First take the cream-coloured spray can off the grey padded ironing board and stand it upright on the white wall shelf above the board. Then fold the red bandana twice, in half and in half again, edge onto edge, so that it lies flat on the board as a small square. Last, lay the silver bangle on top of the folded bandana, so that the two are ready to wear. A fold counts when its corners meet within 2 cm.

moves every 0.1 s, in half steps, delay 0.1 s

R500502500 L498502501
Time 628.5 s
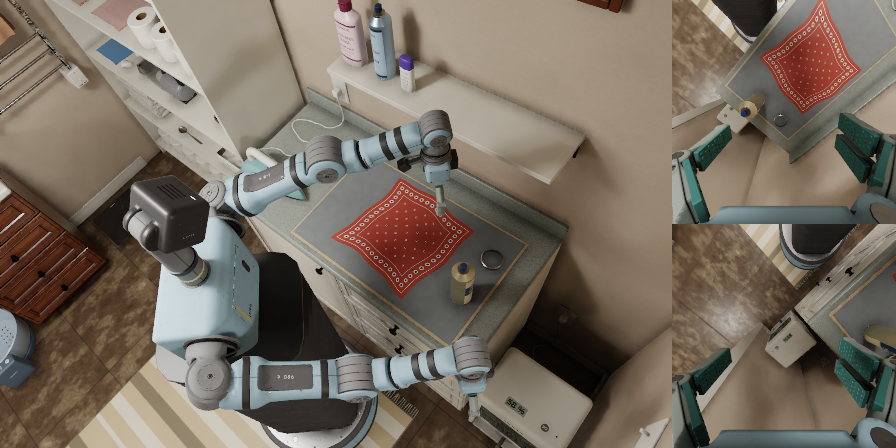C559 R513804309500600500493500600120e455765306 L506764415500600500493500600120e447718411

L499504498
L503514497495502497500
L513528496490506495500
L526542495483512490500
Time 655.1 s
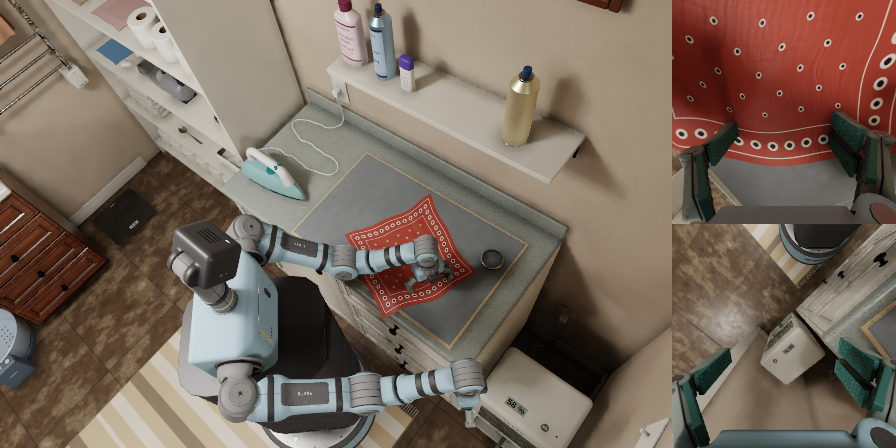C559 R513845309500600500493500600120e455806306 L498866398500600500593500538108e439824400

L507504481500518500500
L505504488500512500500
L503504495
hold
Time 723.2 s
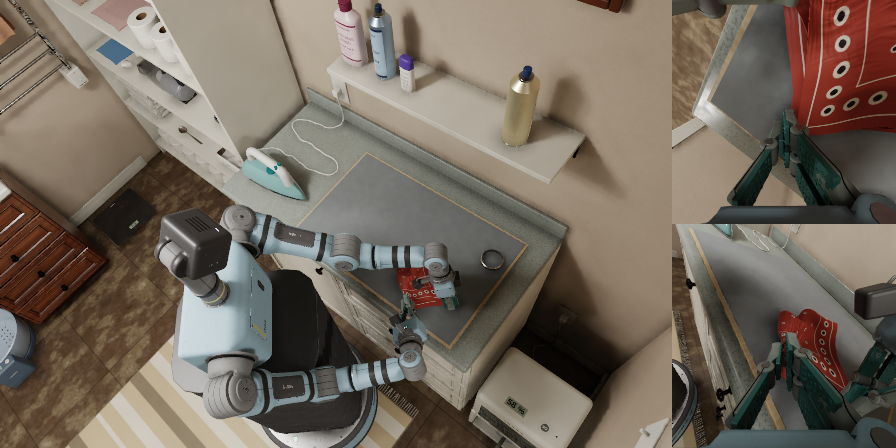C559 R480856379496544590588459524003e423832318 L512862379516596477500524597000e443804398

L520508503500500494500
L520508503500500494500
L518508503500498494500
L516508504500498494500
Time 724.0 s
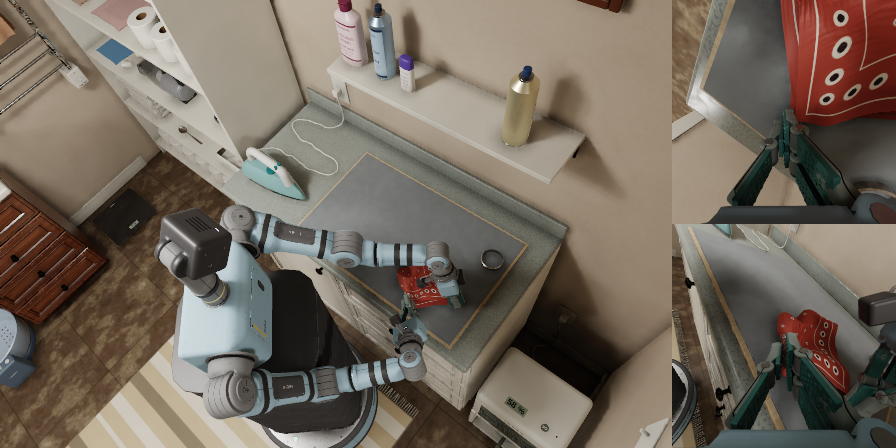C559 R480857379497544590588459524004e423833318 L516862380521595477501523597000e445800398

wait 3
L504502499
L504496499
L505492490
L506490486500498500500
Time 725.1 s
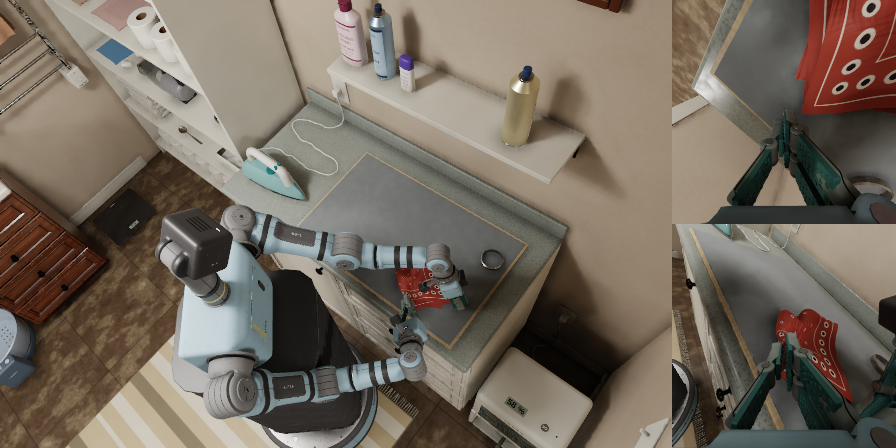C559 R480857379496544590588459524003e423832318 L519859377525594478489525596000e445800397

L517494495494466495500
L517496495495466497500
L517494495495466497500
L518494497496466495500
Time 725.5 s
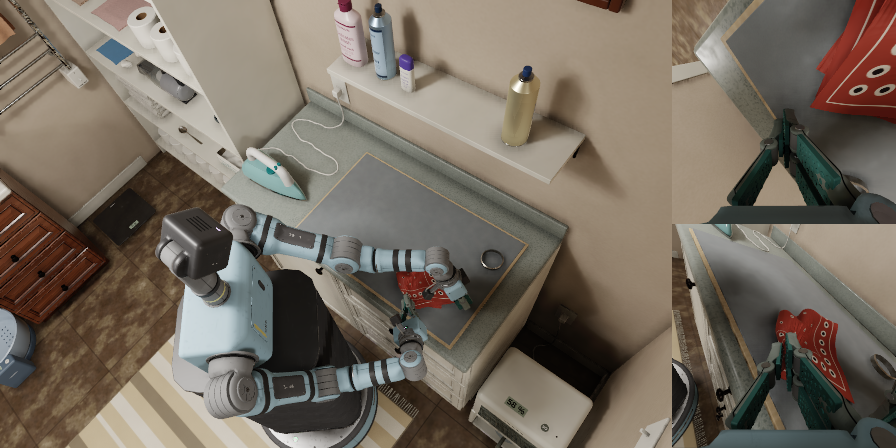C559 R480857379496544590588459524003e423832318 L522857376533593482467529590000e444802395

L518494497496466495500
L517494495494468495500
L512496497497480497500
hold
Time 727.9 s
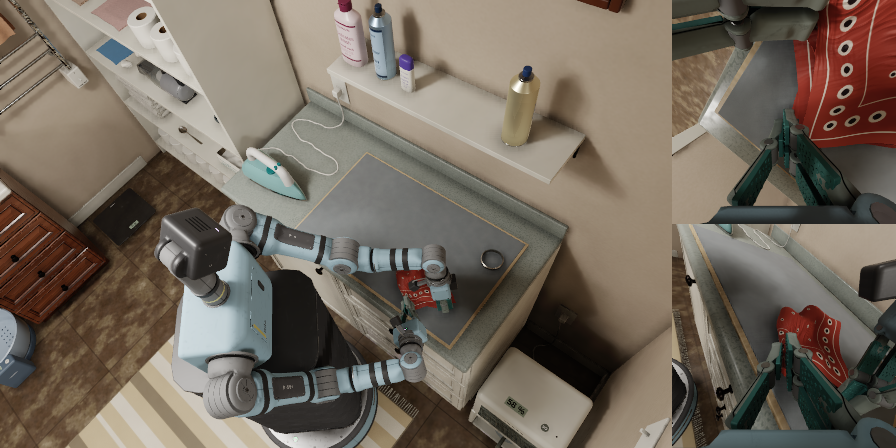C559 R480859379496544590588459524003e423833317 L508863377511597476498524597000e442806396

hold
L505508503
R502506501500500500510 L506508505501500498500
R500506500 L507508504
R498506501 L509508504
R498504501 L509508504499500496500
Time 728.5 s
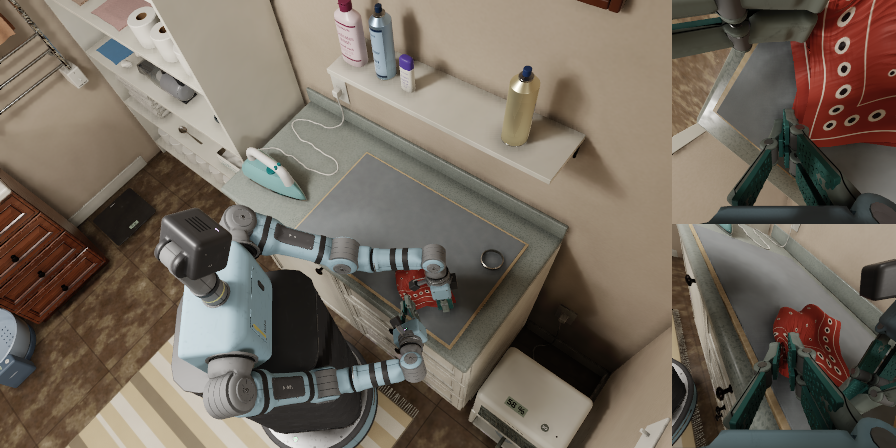C559 R480859379496544590588459524014e423833317 L508863377511597477498524597000e442806397

R498504501 L509506504
L511506503501500496500
L513508502501500496500
L515506502500500494500
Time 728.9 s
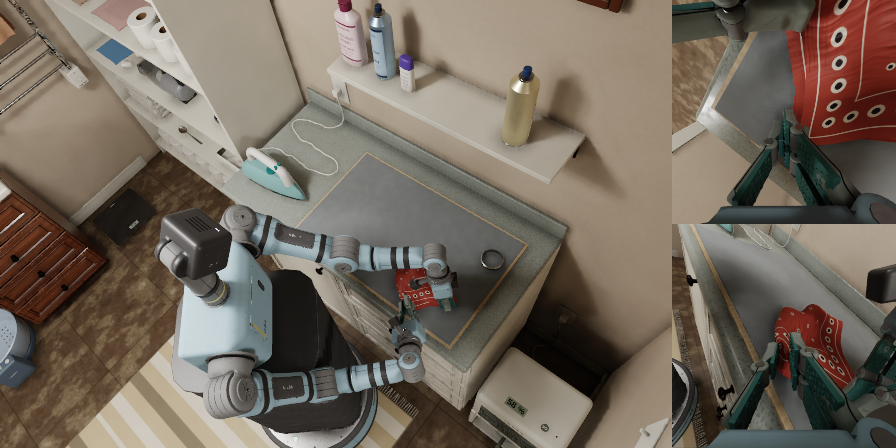C559 R479860378496544590588459524014e422833317 L510863378513596476499524597000e443805397

L516506504500500494500
L518506503500500494500
L518506503500500494500
L516506504
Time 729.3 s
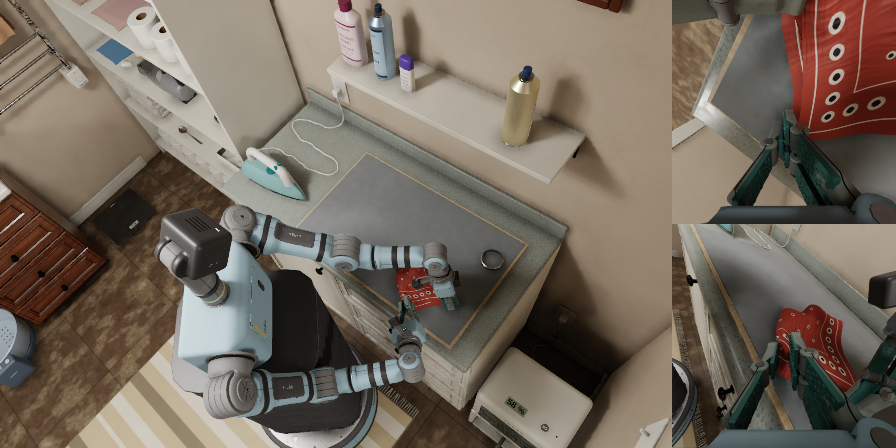C559 R479860379496544590588459524014e422833317 L512862378516596477499524597000e443804398

L514506504500498494500
L511506501
hold
hold
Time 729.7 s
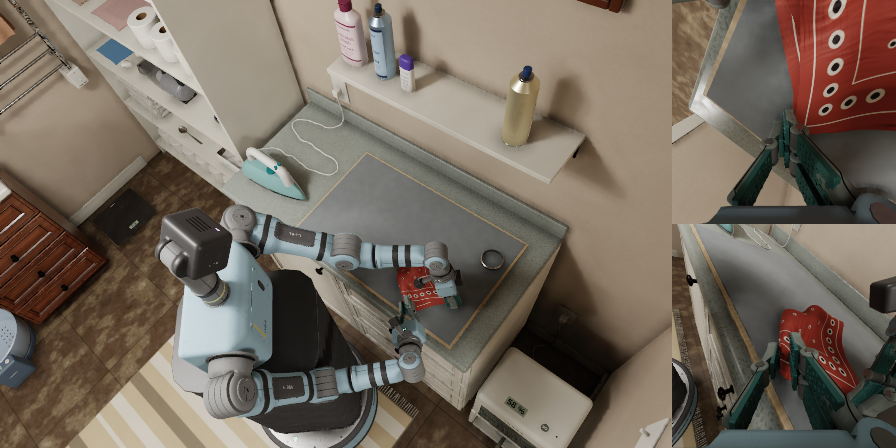C559 R479860379496544590588459524014e422833317 L514862379519595477500524597000e444804398

hold
R504506501500506513500
R507510502498512523500
R507514502499510519500
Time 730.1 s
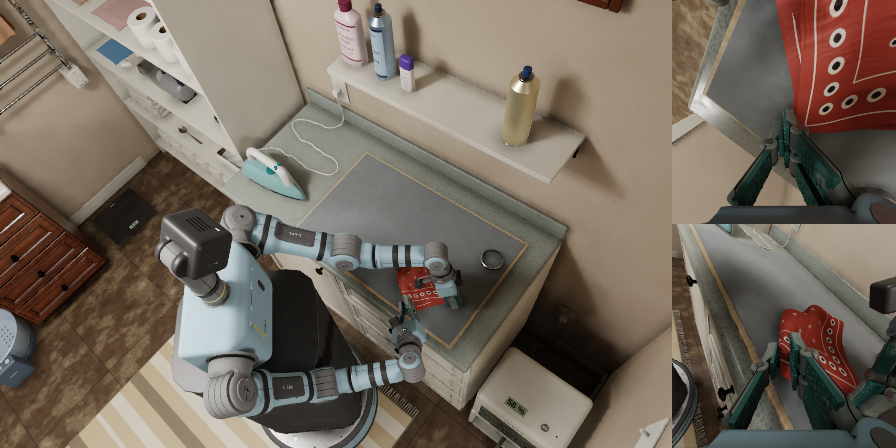C559 R479860379496544590589461523014e422833317 L514862379519595477500524597000e444803398

R502516501
R502512499 L506506500
L511508501499500498500
L513506502499500496500
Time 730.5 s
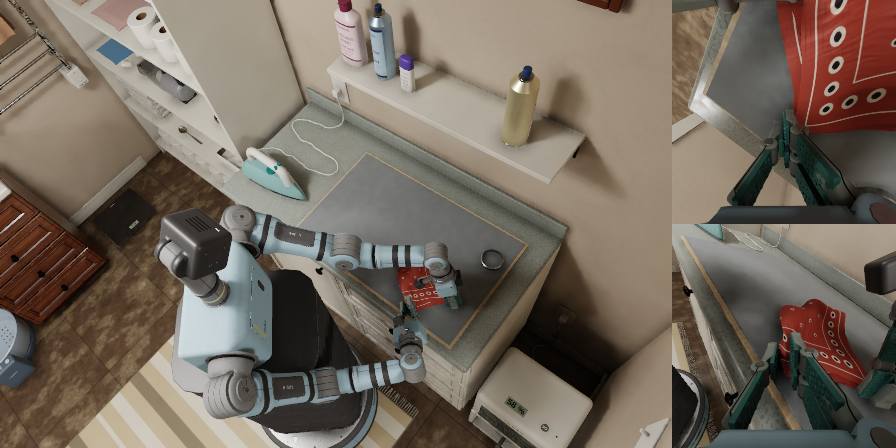C559 R480861379497543590593468519014e423833317 L514862379520595477500523597000e444803398

L515506502501500496500
L515506502501500496500
L513506502
hold
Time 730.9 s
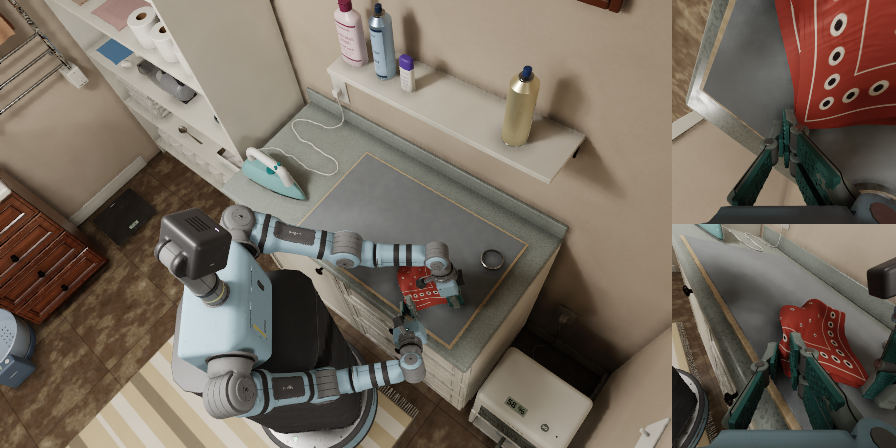C559 R480861379497543590593468519014e423833317 L516862379522595477500523597000e445801398

hold
hold
hold
L501500498
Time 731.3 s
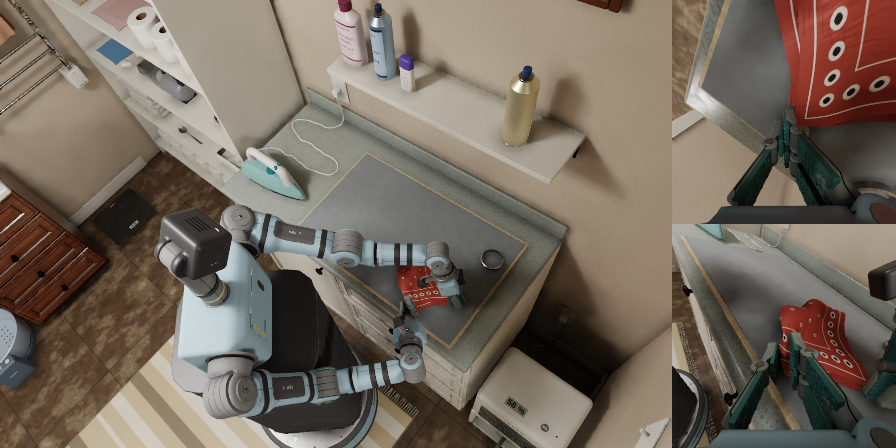C559 R480861379497543590593468519014e423833317 L517862380522595477500524597000e445800399

L499494496501502502500
L493494492501510504500
L490498488499518504500
L489504491499520504500
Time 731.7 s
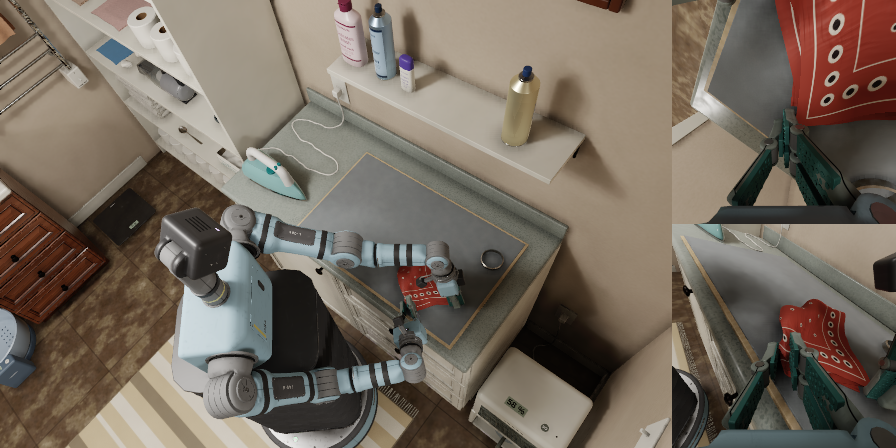C559 R480861379497543590593468519014e423833317 L515861379520595476504523597000e445801398

L491506498499516504500
L493506504
L498506507501504502500
L500512506
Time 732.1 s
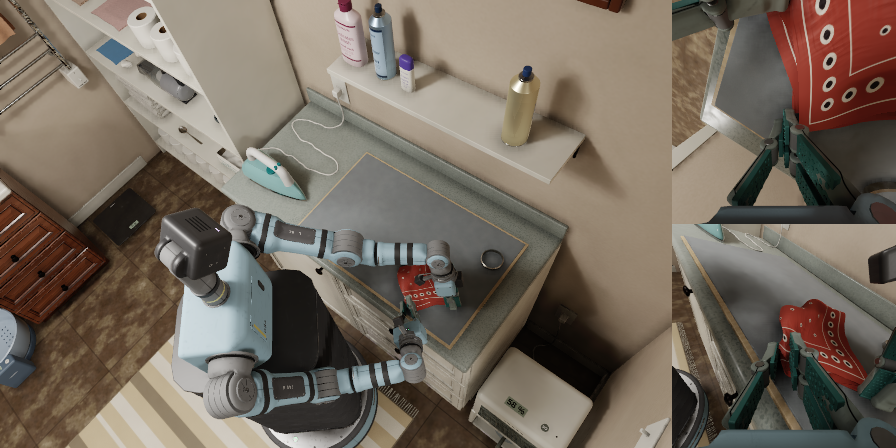C559 R480861379496543590593468519014e423833317 L513861378516595474513524596000e445800399

L503514503
hold
hold
hold
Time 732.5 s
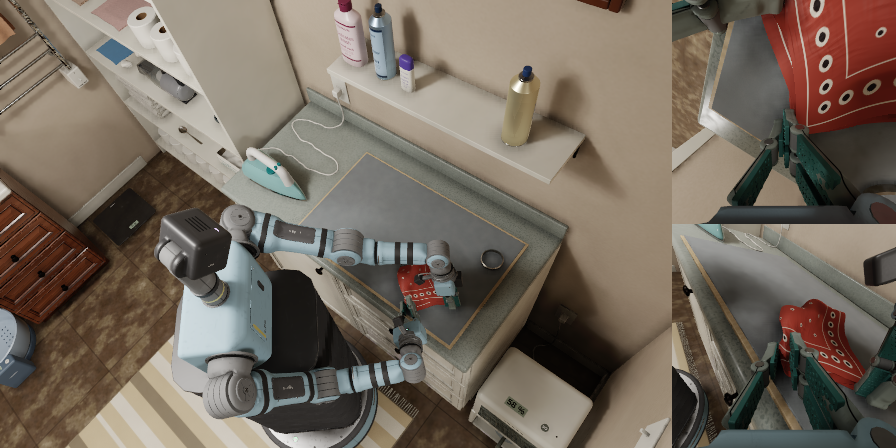C559 R480861379497543590593468519014e423833317 L513862379515596475513523596000e446799399

L506508500499498498500
L509508502499496496500
L511508503498496494500
L513508502500496494500
L513508502500496494500
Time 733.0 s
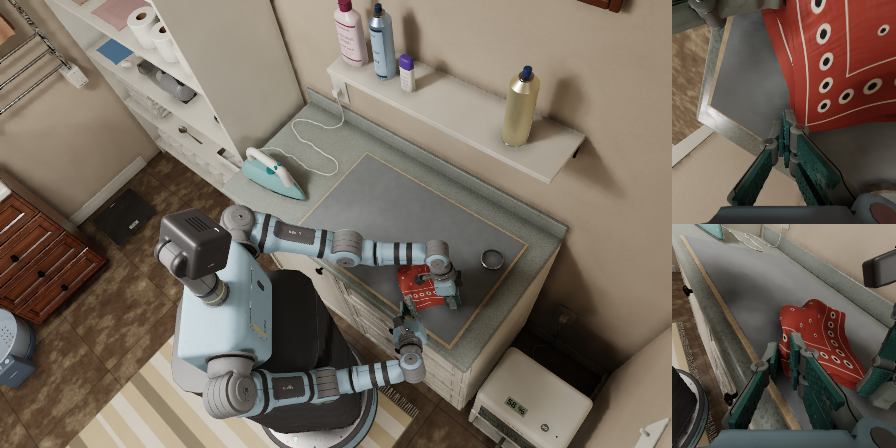C559 R480861379497543590593468519014e423833317 L514862379517595474512524596000e445801399

L515508502501496496500
L518508503501496496500
L518508503500494494500
L518508503
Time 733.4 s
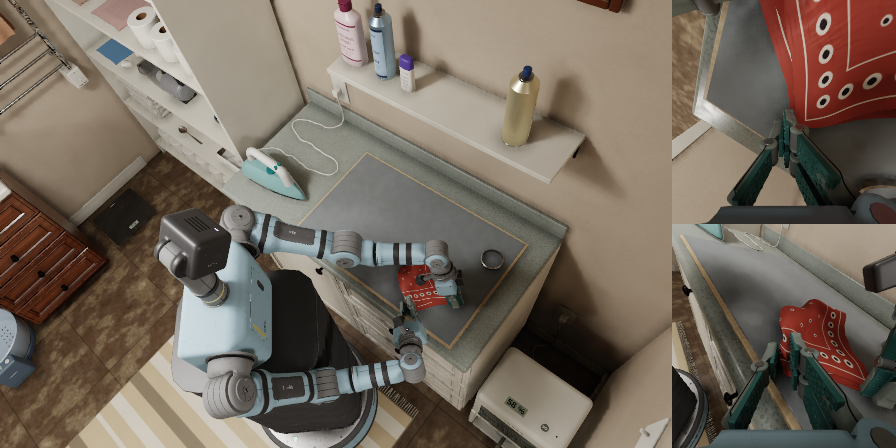C559 R480861379497543590593468519014e423833317 L516862379521595475510523597000e445801399

L515508502498496494500
hold
hold
hold
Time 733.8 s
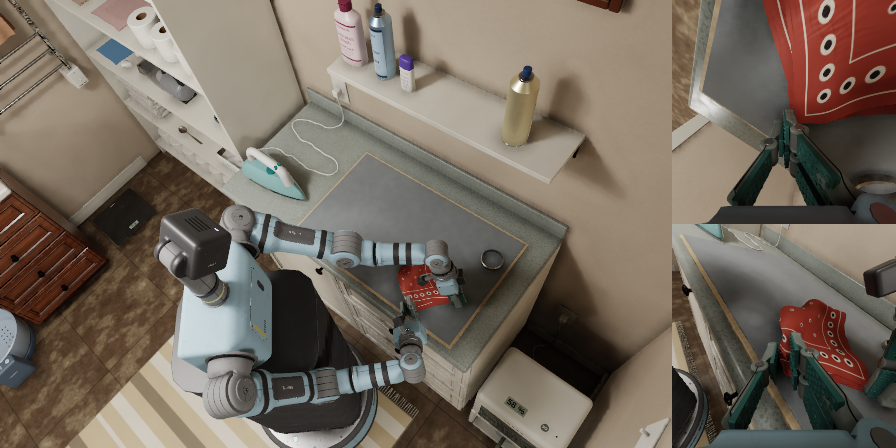C559 R480861379497543590593468519014e423833317 L517862380524594475508524597000e444802399

R500506500
R500502500
R501500502
R502498501
R502496499
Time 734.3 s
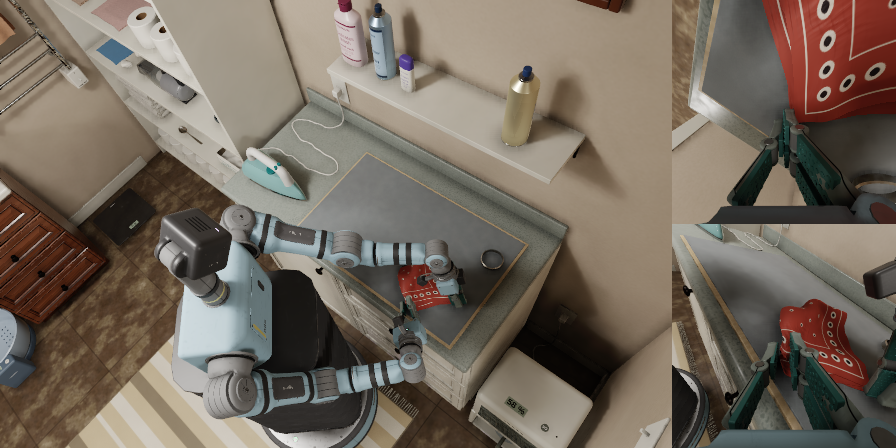C559 R480861379497544590593468519014e423833317 L518862380524594475508524597000e444802399

R502492499
R503488495
R506484492
R508482485 L502502499
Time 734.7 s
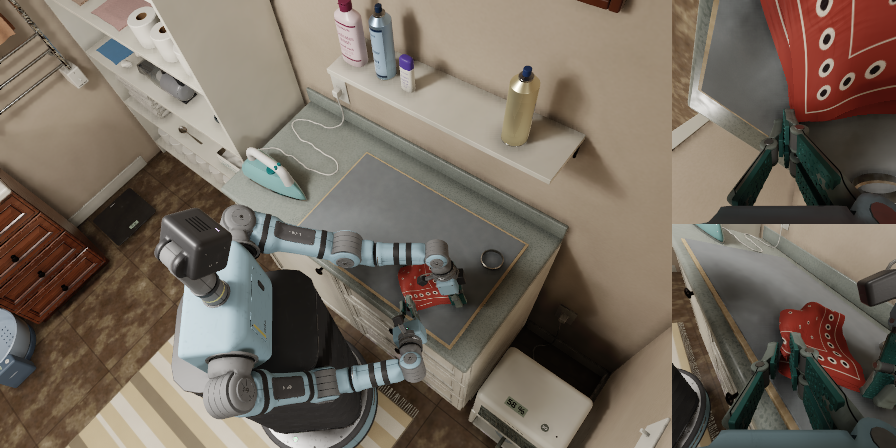C559 R480859378497544590593469519014e423833317 L518862380524594475508523597000e444802399

R511480480 L499496498
R512482478 L502492491496494499500
R510486478 L504488486494486500500
R508490479 L512488484493476498500
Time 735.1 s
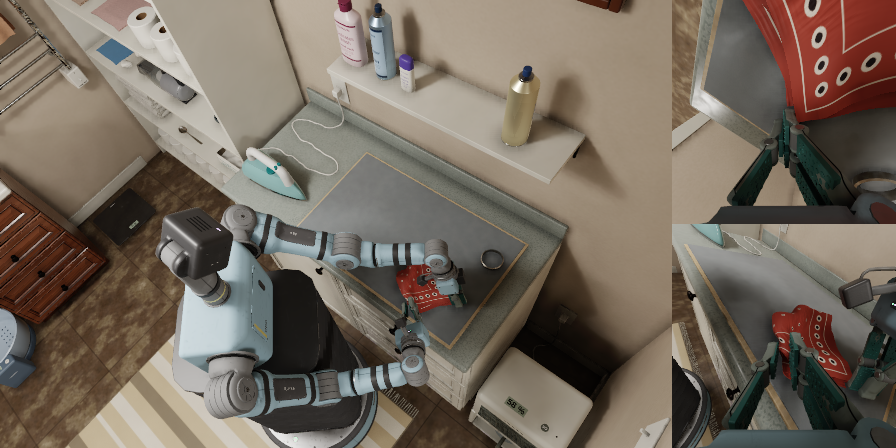C559 R482854375497544590593469519014e424832315 L518861379525593475507524597000e443804399

R509494481 L519488486494470495500
L523488487494466495500
R503502497 L523488487494466495500
L524488489494466495500
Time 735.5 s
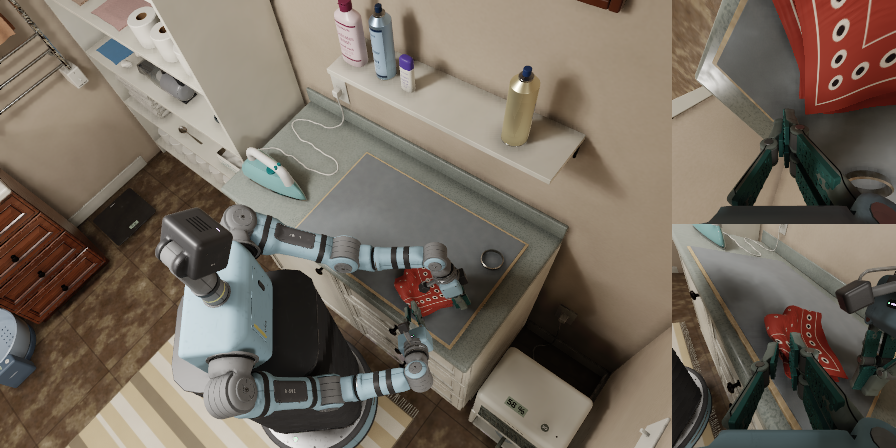C559 R484852371496544590593469519014e426832312 L521858376532592476489529595000e443805396

L523490487494468495500
L514494492497480497500
hold
L502502499499498498500
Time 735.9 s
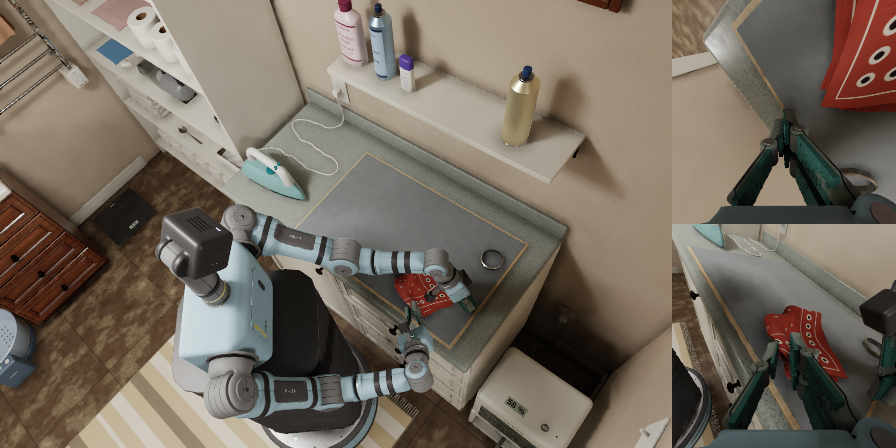C559 R484852371496544590593469519014e426832312 L525855374538590481470532590000e443803394

hold
hold
L493506506507514502510
L485508513514528504518
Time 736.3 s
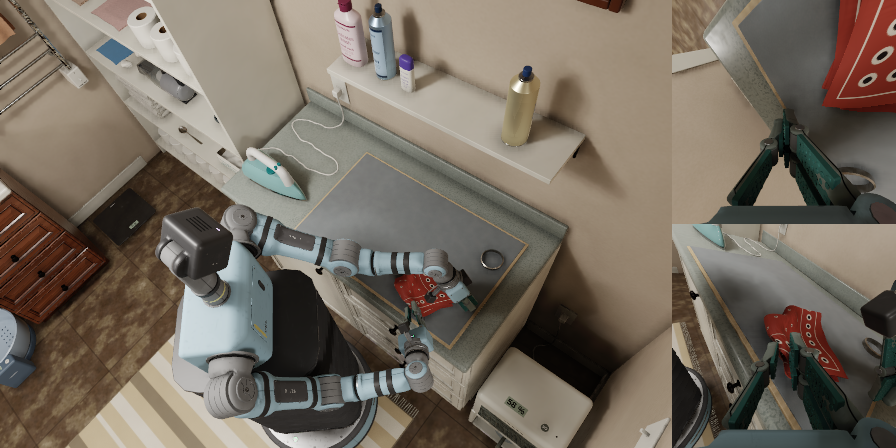C559 R484852371496544590593469519014e426832312 L525855374539590481469533589000e443804394

L482508516518536505500
L484508515518536503519
L484508517518536503500
L482508518518536505510
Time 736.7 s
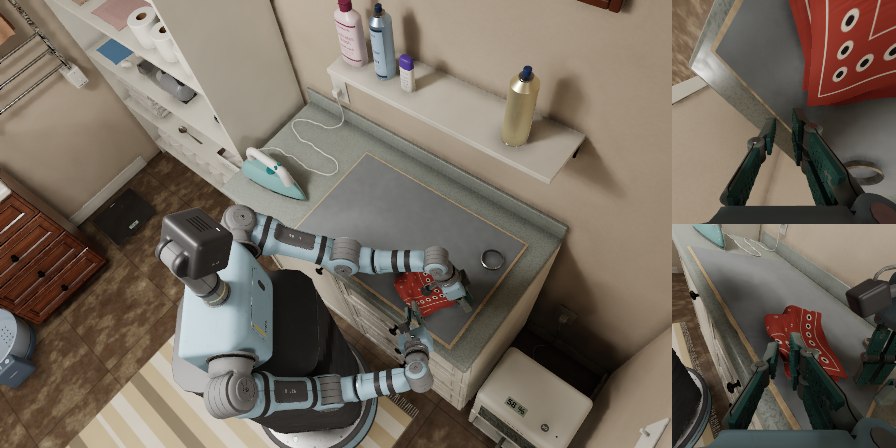C559 R484852371496544590593469519014e426832312 L522856377533593483490522597026e443803394

L482508516520534505500
L482508516520534505510
L482508516518534505500
L482510516518536505510
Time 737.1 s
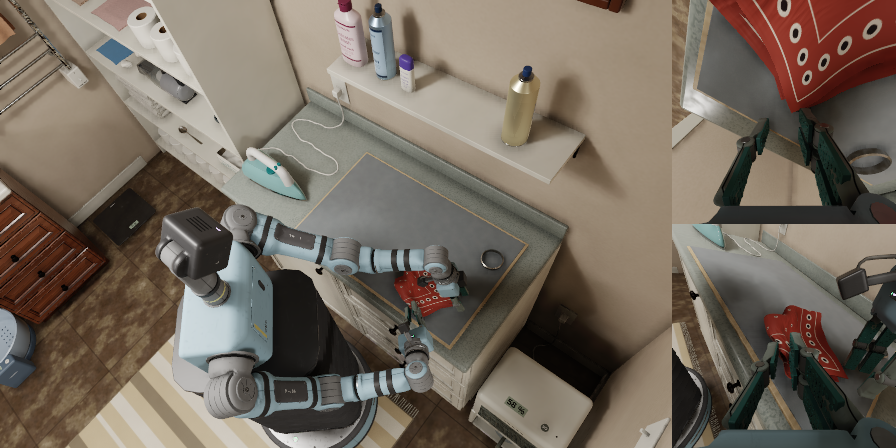C559 R484852371496544590593469519014e426832312 L519857380528595487511510599038e443804395

L484510515518536505500
L486508515518532505500
L490504509511520503500
hold
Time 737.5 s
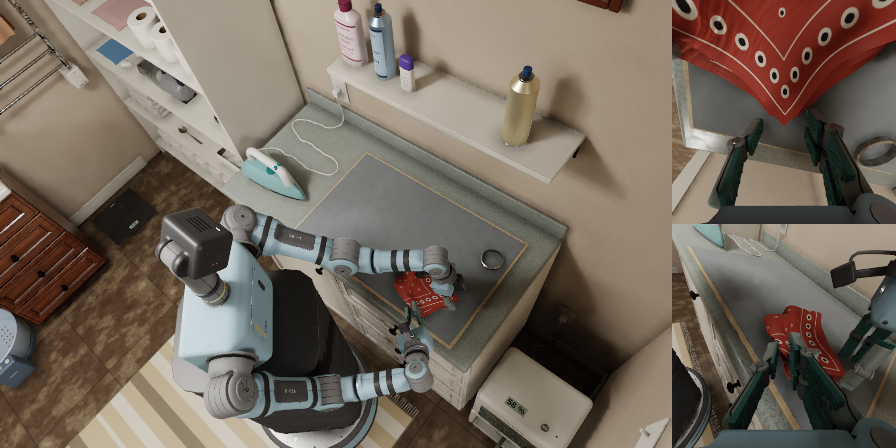C559 R484852371496544590593469519014e426832312 L515859384521598494538497592054e443804394

hold
hold
L503510503500500500500
L504518505
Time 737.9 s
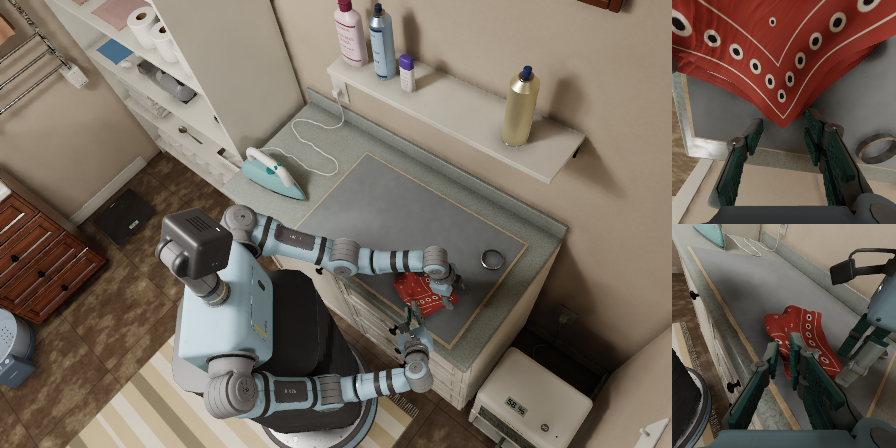C559 R484852371496544590593469519014e426832312 L514859384521598495541496591054e442805394

L503522503
L500520500500500500494
hold
L499510498500500500491
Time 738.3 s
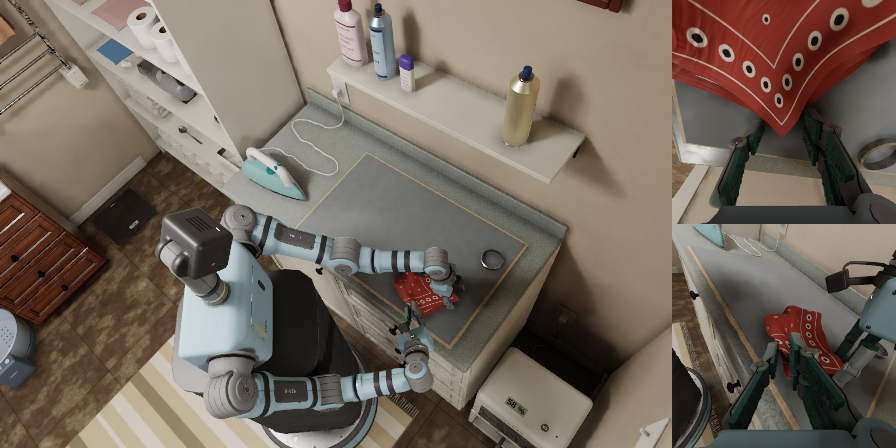C559 R484852371496544590593469519014e426832312 L514862385521598496541495591050e443804395

hold
R502504499 L501510498500500500495
hold
L499510498498500501495
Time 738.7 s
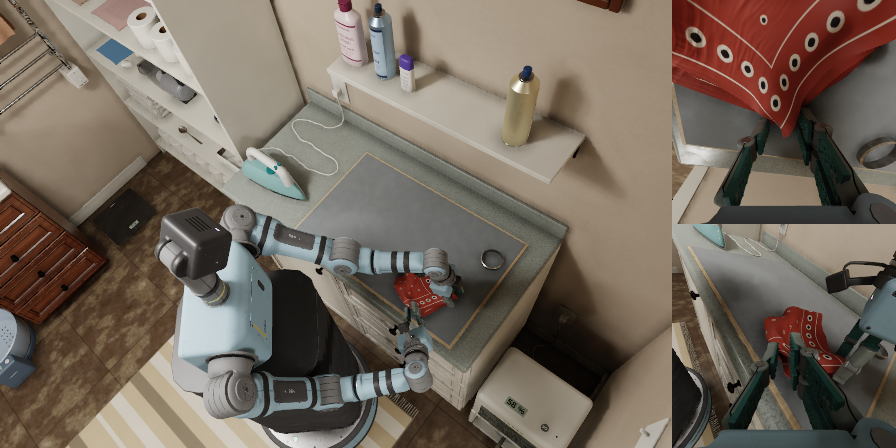C559 R483852371497544590593469519014e426832312 L514862385521598497541494591037e443804395

L499510498498500501500
L499510498500500500495
hold
L499510498500500500495
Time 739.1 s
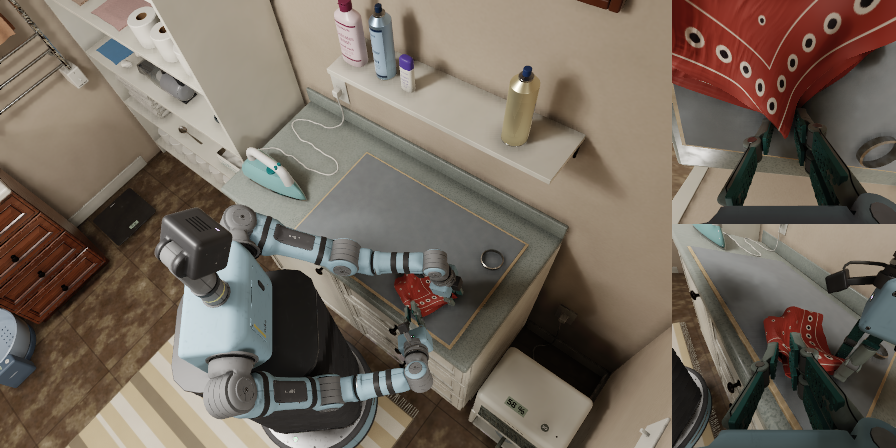C559 R484852371497544590593469519014e426832312 L514862385521598498541493591028e443804394

hold
L501510498500498500495
L501510498502498499500
L501510498502500499496
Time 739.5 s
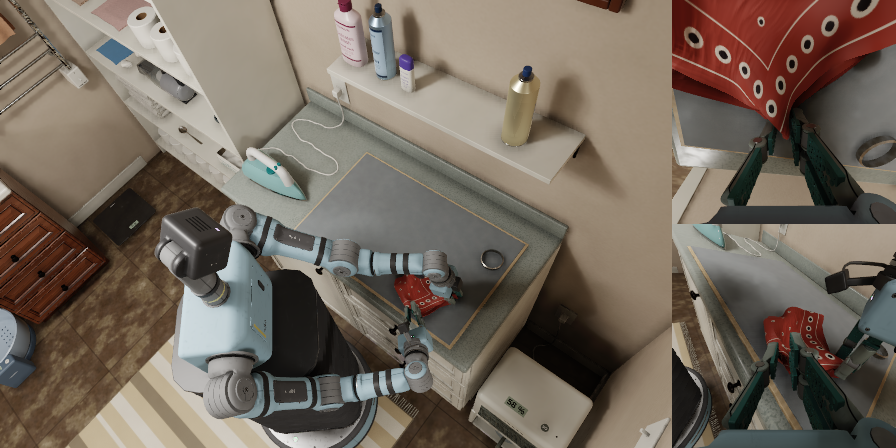C559 R484852371497544590593469519014e426832312 L514862385522598499541492591018e442805394

L501510498501500498500
L499510498501500498497
hold
hold
